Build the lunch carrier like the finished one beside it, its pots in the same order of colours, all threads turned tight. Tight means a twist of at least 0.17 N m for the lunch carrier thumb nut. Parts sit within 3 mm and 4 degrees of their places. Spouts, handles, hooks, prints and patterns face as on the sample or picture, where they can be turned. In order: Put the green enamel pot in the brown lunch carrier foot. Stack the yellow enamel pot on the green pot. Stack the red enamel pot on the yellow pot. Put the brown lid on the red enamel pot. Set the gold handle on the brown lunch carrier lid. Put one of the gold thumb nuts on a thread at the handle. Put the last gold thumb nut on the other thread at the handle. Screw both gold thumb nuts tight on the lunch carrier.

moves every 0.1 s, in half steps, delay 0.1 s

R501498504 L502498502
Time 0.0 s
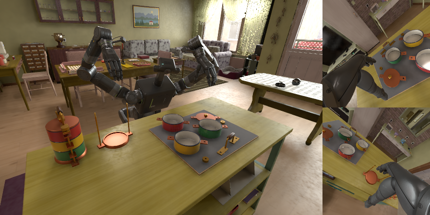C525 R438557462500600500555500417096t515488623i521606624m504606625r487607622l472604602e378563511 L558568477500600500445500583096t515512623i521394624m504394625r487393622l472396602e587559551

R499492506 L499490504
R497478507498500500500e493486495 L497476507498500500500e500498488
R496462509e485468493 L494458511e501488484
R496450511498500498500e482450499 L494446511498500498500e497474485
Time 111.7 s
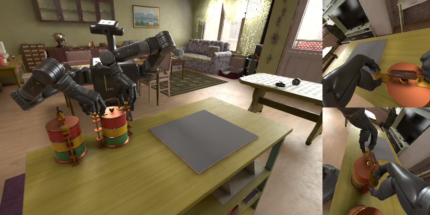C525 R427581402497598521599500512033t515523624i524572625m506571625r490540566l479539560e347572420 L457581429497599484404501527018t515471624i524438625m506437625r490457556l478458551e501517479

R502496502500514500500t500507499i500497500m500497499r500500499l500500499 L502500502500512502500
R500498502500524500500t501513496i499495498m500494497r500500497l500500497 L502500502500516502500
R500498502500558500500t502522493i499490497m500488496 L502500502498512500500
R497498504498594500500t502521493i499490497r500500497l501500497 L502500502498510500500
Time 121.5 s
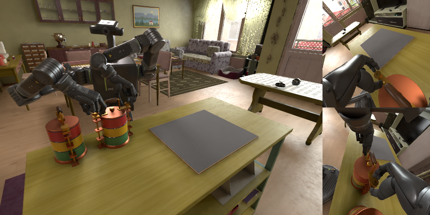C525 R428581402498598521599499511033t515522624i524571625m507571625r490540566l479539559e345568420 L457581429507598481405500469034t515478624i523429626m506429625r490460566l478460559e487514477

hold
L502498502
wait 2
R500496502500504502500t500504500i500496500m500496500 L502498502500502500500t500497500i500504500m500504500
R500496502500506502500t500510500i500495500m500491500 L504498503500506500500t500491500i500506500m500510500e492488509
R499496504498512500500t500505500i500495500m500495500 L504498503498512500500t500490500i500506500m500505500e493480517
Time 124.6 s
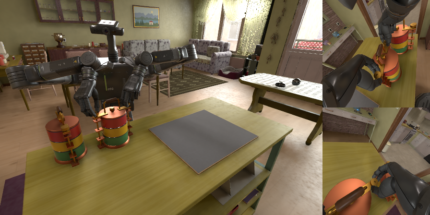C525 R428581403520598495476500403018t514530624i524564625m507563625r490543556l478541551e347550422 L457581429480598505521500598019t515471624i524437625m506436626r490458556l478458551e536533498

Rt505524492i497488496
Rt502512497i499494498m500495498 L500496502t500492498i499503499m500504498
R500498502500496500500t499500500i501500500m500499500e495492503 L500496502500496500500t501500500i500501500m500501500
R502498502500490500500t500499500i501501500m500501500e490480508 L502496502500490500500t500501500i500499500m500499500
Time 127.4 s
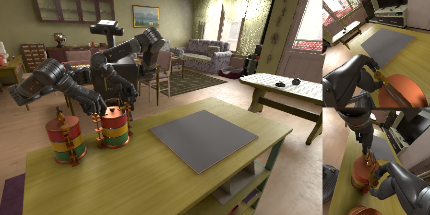C525 R428581402498598521599500512033t515522624i524571625m507571625r490540566l479539559e345567420 L457581429507598480405500468034t515477624i524429625m506429626r490459566l478461559e487513478

R502496502500502500500t500505500i500495500m500495500 L502498502500502500500t500495500i500504500m500506499
R502496502500506500500t500510500 L502498502500506500500t500490500i500510500
R500496502498512500500t500505500i500495500m500494500 L501498504500512500500t500496500m500506499e505494507
R499498504498524500500t500505500i500495500m500494500 L503498505498524500500t500496500i500505500m500505500e503482519
R499498506500558502500t500501500i500499500m500499500 L505498505500556500500t500496499i499501500m500501500
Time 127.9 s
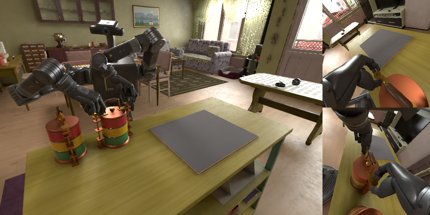C525 R428581402499598521600500508023t515529625i524566626m507566626r490540566l479539559e344567420 L457581429506598480404500472022t515472625i524436625m506434625r490459566l478461559e487513478

R495498505500590502500t501510498i499496499m499496498r500500499 L506498503500590500500t501486496i499505498m500504498r500500498l501500498
R495498505500606500500t503519494i498492497m499492496r500500497l500500498 L506498503500606500500t502477492i498509497m500508496r500500497
R497498506500610498500t503524491i498488496m499488494l501500497 L506498503500610500500t502476491i498511496m500509496l501500497
R499498506500610500500t503522492i498487496r500500497 L506498501500610500500m500510496r500500497
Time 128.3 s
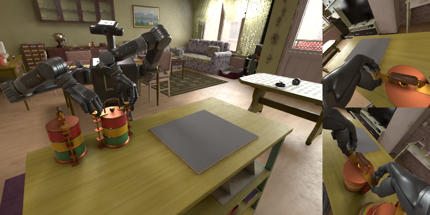C525 R428581402509598519589501455019t515531624i524566626m506565625r490540564l478540559e334565424 L457581429495598480403500526019t516471624i524437625m506436625r490459564l479461558e498511485

R499498506500608500500t503522492i498486496m500487495r500500497l501501498 L506498501500608502500t501477492i498512496r500500497l500500498e616542544
R499496506500608500500t502522492l500500498 L506498501500608502500r500500497l500500498
R499496506500606500500m500488496r500500497l500500498 L504498499498606502500r500500497l500500498
R501496506500602500500 L504498499498602502500e584568538
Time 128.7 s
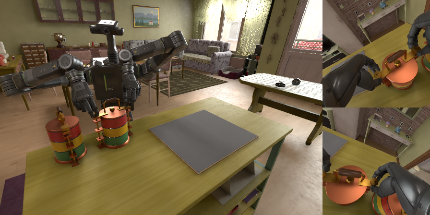C525 R428581403520598507533500405018t515531624i524565625m506564625r491540561l479540555e335559425 L457582429482598490449499586019t516470624i524437625m506436625r490460561l479460555e521519493

R499496504498578500500r499501497l500501498e566466484 L504498499498594502500r500499497l500499498
R497496504500546500500e538468495 L502496498498580500500
R498496502500520500500 L500496498500550500500
Rr500501499l500501498 Lt500478492r499499499l500499499
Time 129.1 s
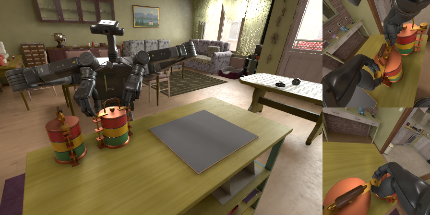C525 R428581403521598495479500402018t515531624i524564625m506563625r490541558l478541553e347552421 L457582429480598502513500599019t516469624i524436625m506436625r490459557l479460553e535531499

R498496502500502500500
hold
Rt503524491i498488496r500501499 Lr500499499l500499499
hold
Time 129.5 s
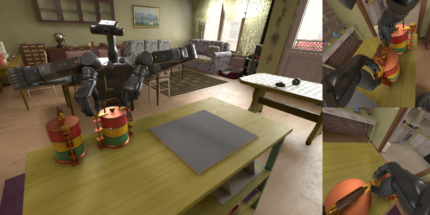C525 R428581403520598494475500403018t515531624i524564625m506563625r490542556l478542551e348551421 L457582429480598505521500598019t515469624i524437625m506435625r490458556l478458551e536533499

Rt502519493i498490497m500491496 Lt501482494i499510497m500509497
R498496502500496500500t501507498i499496499m500497499e495494503 L502498502500498500500t500493498i500504499m500503499l500501500
R500496502500494500500t500499500i500501500m500501500r500499501e491484506 L504498503500494500500t500501500i500499500m500499500r500501501l500501501
R500496502500488500500e482482509 L504498503500488500500t500501500
R502498500500480500500t500499500i500502500m500502500 L504498503500478500500t500502500i499498500m500499500
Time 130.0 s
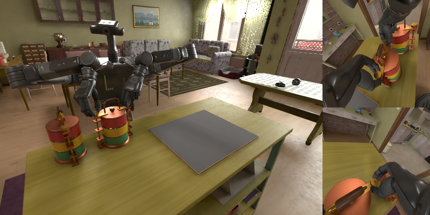C525 R428581403520598495478500402022t515528625i524565626m506565626r490542556l478542551e347550422 L458581429480598504518500598022t515471624i525435626m506434625r490458556l478459551e536533499

R502498500500466500500t500499500i500502500m500502500 L502498502500452500500t500502500i499498500m500498500
R502498500500454500500t500495500i500505500m500505500r500500501l500500501 L499498504500426500500t500505500i499495500m500495500r500500501l501500501
R498498500500436500500t500494500m500507500r500498503l500499504 L497498506500408500500t500505500i500495500m500496500r500502503
R498500500500414500500m500504500r500499506l500499503 L495498505500396500500i500497500r500501506l501502503e411430463
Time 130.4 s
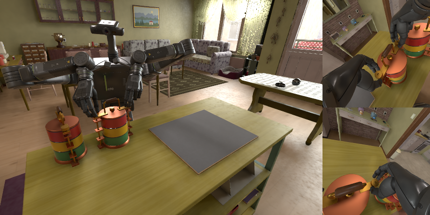C525 R428581403520598501505500400029t515525625i524569626m506569625r490541557l478542552e341551424 L458582429479598496480500598029t515475624i523431626m506431625r490459557l478459552e532527498

R498498498500398500500t500498500l501498505 L495498505500390498500r500501504l500501503
R498498498500394498500r500499503l500500503 L495498503500392498500r500500503e385444452
R501498496500394498500t500501500r500500502l500500503 L495498503500394498500r500500502l500500502
R505498497500394498500r500500502l500500502 L497498504500394500500r500500502
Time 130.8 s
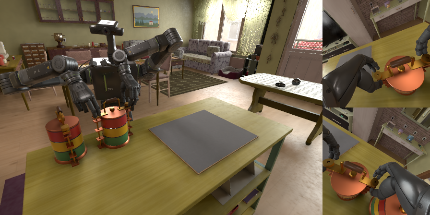C525 R428581402515598514568501427034t515522625i524571626m506572626r490539563l478540557e331558427 L458581429488598483418500557033t515477624i524429626m506429625r490460563l478460555e512514490

R508498500500392500500r500501503l501499502e545538476 L497500504502394500500r500500502l500500502e399492455
R508496501500398500500r500500502 L497500504502400500500r500500502
R506498503500410498500 L497498504500412500500r500500502l500500502
R504498503498438498500l500500501 L497498504500438500500e463522469
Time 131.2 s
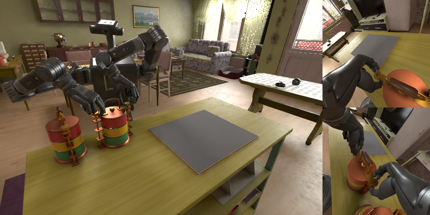C525 R428581402502598521600501491033t515523625i524571626m506572626r490540566l479539559e338565423 L457582429502598480401500488033t515477624i524429626m506429625r490460565l478460558e492511481

R501498504498468500500 L500498502500470500500l501500501
L502498502500492500500l501501501
hold
hold
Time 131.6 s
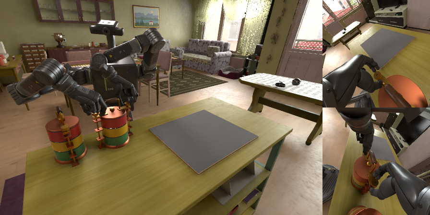C525 R428581402498598521599500512033t515523625i524571626m506572626r490540566l479539560e345566420 L457581429507598481405500468033t515477624i524429626m506429625r490460566l479461559e487514477

hold
hold
hold
L500498502
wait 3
R502496502500504500500t500506500i500494500m500494500 L501498504500502500500t500495500i500506500m500505500
R502496502500508500500m500489500 L499498504500506500500t500490500m500510500
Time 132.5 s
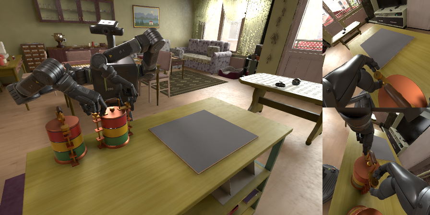C525 R428581402498598521599500512033t515523625i524571626m506572626r490540566l479539560e344566420 L457582429507598480405500468033t515477624i524429626m506429625r490460566l479461559e487514477

R502498502500512500500t500505500i500494500m500494500 L499498504500512500500i500506500m500505500e498490510
R500498502500522500500t500505500i500494500 L501498504500524500500t500497500i500506500m499500500e500478520
R496498501500556500500t501505498i499497499m500497498 L503498505500556500500t500497499i500503499m500504498
R495498503500588500500t501513496i499494498m500492497r500501498l500500498 L503498505500586502500t501488496i499506498m500508497r500500497l500499498
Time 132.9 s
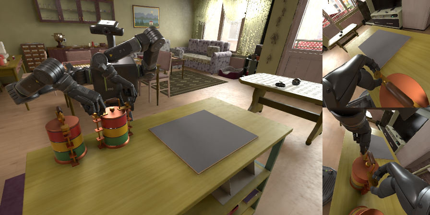C525 R428581402500598521600500502022t515528625i524565626m506565626r490540566l479539560e342566421 L457582429505598480403500477022t515471625i524435626m506434626r490460566l479461559e487512479

R495498505500602500500t502520493i498489496m499488495r500500497 L505498505500602502500t501484495i499508497m500510497l501500497
R497498506500604500500t502522492i498487495m499487494r500500497l501500497e455470522 L504498503498604500500t501482494i498510497m499510496r500500497l501500497
R497498507498604500500i498487496m499487495r500500497 L504498501498602500500t501480493i498511496m499511496r500500497l501500498
R499496508498604500500r500500497l501501498 L504498501500602500500t501479492r500500497l500500498
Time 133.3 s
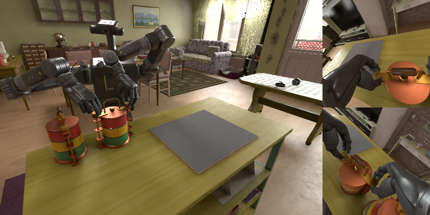C525 R428582402512598517580500441019t515530624i524564625m506564625r490540563l479539558e331562426 L457582429491598481409500542019t516470624i524436625m506436625r490460563l479461557e503511487

R501496506500606500500r500500497l500500498 L504498501500606500500r500500497l500500498
R501498506502610500500r500500497l500500498 L502498500500610502500r500500497l500500498e608566545
R501496506500602500500 L502496500500596502500
R501496506500586500500t502523492r500501497l500501498e572458483 L502496500498572502500t502480493m500511495r500499498l500499498
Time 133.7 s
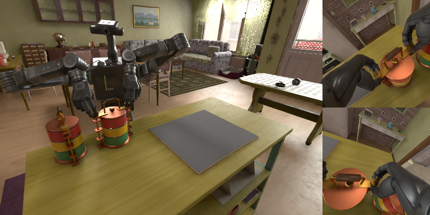C525 R428582402521598504518500402018t515530624i524564625m506563625r491540560l479540555e336555424 L457582429481598493462499593018t515469623i524436625m505436625r490460560l479461554e525522495

R499496504500556500500e548462493 L500496502498542500500t501482494i499510497m500510496r500499498
R499496504500526500500 L500496502500518500500t501480493i498511497m500511496l500499498
Rr499501499l500501498 L498496502500504500500t500487496i499508498m501508497r500499499
Rt502516495i498492497m500492497r499501499 Lt501485495i498509497m501509496l500499499
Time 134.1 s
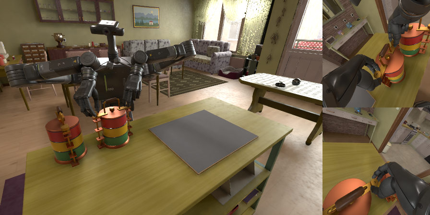C525 R428581403521598494476499403018t515530624i524563625m506563625r491541557l479541553e346548422 L457582429479598499497500600019t515469624i524436625m505436625r490460557l479460552e533529498

Lt501487496i499507498m500508497r499499499
Rr500501499 Lt501486496r499499499
Rr500502499 Lr499499499
R497496504 L497496504
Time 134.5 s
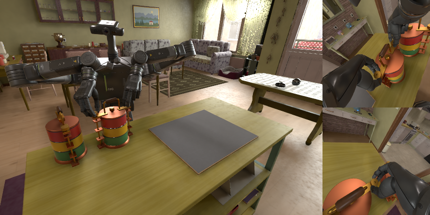C525 R428581403521598495476500403019t515530624i524564625m506563625r490542556l478542551e347548422 L457582429479598499497500600019t514470624i524436625m506435625r490459556l478459551e533529498

hold
hold
Rt500515496 Lt501487496r500499500
R499494504500498500500t500507498i499496499m500496499 L499496504500498500500t501494498i499503499m500504499
R499494504500494500500t501500500i500501500m500501500 L499496504500494500500t500501500i500499500m500499500r500501500
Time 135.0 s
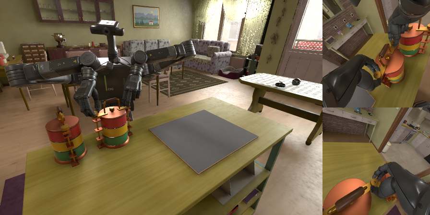C525 R428581403520598495476500403019t515529624i524564625m506563625r490543556l478542551e346548422 L457582429479598499497500600019t514470624i524436625m506435625r490458556l478459551e533529498

R500496502500488500500t500499500 L501496504500488500500r500501500
R500496502500476500500t500499500i500501500m500501500 L502496502500478500500t500501500i500499500m500499500
R500498500500444500500t500498500i500502500m500502500 L499498504500452500500t500502500i500498500m500498500e466464487
R500498500500414500500t500497500i500503500m500503500 L497498504500426500500t500503500i500497500m500497500
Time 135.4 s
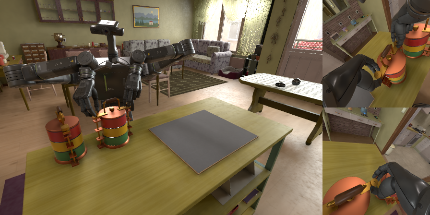C525 R428581403521598498489500401023t516528624i524566625m506565626r490543556l478542551e344549423 L457581429479598497484500599023t514472624i524434625m506434625r490459556l478459551e532527498

R498498498500396500500t499495500i500505500m500506499r500499502l500499501 L495498505500406500500t501505501i500495500m500496500r500501502l501502502e413438463
R498498498500394500500i500503500m501506499r500498506l501498505 L495498503502398500500r500501506l501502505
R501498496500394500500m501503500r500498504l500499504 L497498504500394498500r500500505l501502505e386450454
R503498496500396498500r500497504l500499503 L498500502500396498500r500500503
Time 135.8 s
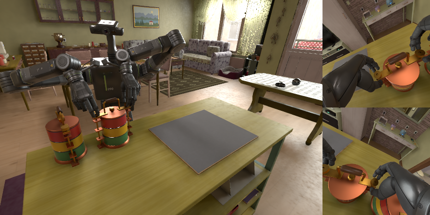C525 R427581403516598512557501418033t515523624i524571625m506572625r490541560l479540554e331557426 L457581429485598485427499568032t515477625i524429625m506429625r490460560l479461554e516516491

R505498497500394498500r500498504l500500502 L497500504500396500500r500500502l500500502e392482455
R506498499498392498500 L497498504502394500500r500500502l500500502
R506498501498402500500l501500502 L498498502500402500500r500500502
R504498503498418500500r500501502e557506478 L498498502500418500500m501500500r500500502l500500502
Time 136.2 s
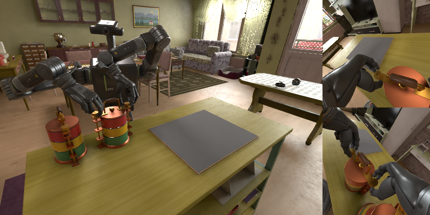C525 R428581402505598521598500479033t515523624i524571625m507572625r490539564l478540557e335563424 L456581429500598479400500500033t515477625i524429625m506429625r490459563l478461558e495511482

R503498505500446500500l500500502 L500498502500446500500r500500502e468518474
R501496504500474500500 L501498504500476500500
R501498504
hold
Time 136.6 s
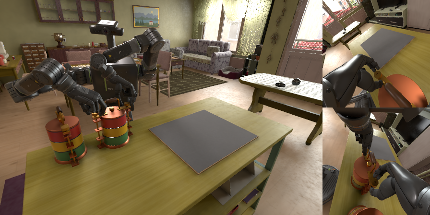C525 R428581402498598521599500511033t515523624i524571625m507572625r490540566l478540559e343564421 L457582429507598481405500468033t515477625i524429625m507429625r490459565l478461559e487514477

Rl501499501
hold
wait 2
R502498502 L504500501
hold
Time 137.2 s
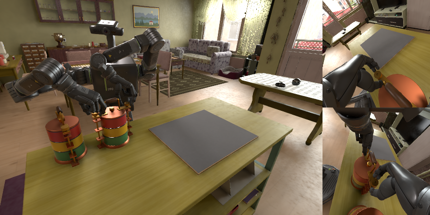C525 R428581402498598521599500511033t515523624i524571625m507572625r490540566l479539560e343564421 L456581429507598480405500469033t515477625i524429625m507429625r490459565l478461559e487514477

hold
R502498502
hold
R502498502t500503500i500496500m500496500 Lt500495500i500504500m500504500
R502498502498504500500t500508500i500495500m500491500 L501496504500502500500t500494500i500509500m500506500
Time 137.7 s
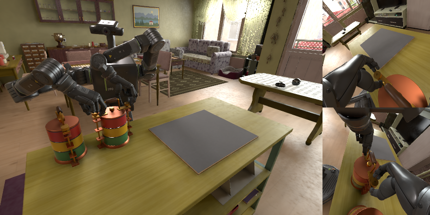C525 R428581402498598521599500511033t515523624i524571625m507571625r490540566l479539560e343564421 L457582429507598480405500469033t515477625i524429625m507429625r490459565l478461559e487514477

R502498502498508500500t500510500i500495500m500495500 L501496504500506500500t500494500i500505500
R502498502500512500500t500504500i500495500m500494500 L501496504500514500500t500494500i500506500m500506500e498488512
R500498502500526500500t500499500m500498499 L501498504500526500500t500495499i499503499m500503499e500478522
R497498504500560500500t501509498i499496499m499494498r500500499l500500499 L503498505500558500500t501486496i499507498m499506497r500500498l501500498
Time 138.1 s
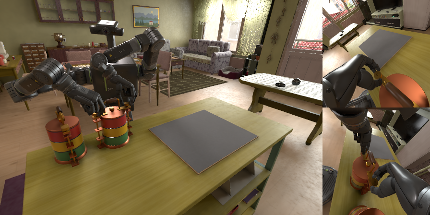C525 R428581402499598521600500504022t515528625i524565626m507565626r490540566l479539560e342564421 L457581429505598480403500475022t515472625i524435626m507435626r490459565l478461559e487513478

R495498505500590500500t502519494i498493497m499491496r500500497l500500497 L504498503500590502500t502478492i498511496m499510495r500500497
R497498506500604500500t503524491i498489496m499489495l501500497e444472528 L506498503500604502500t502476491i498512496m499511495l501499497
R499498506500604500500t502522492m500488495r500500497 L506496503498604500500t501476491i498513496m500512495r500500497
R499498506500604500500t502522492i498487496m500488495r500500497l501501497 L506496501498604500500r500500497l501499498
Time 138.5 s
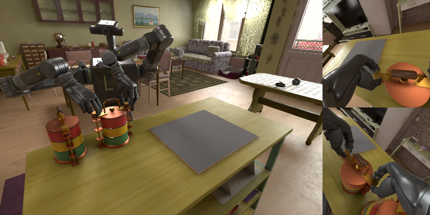C525 R427582402511598518584500446018t515531624i524565625m506564625r490540563l479539557e332562426 L457582429492598481407500536019t516470624i523436625m506436625r490459563l479460556e499511485

R499498506500606500500 L504496501500604500500m500511496l500500498
R501496504500608500500r500500497l500500498 L504496501500606502500r500500497l500500498
R501496504500612500500r500500497l500500498e567452480 L502498498500610502500e606570542
R501496504500600500500 L502496498500602500500t501477492r500499497l500499498
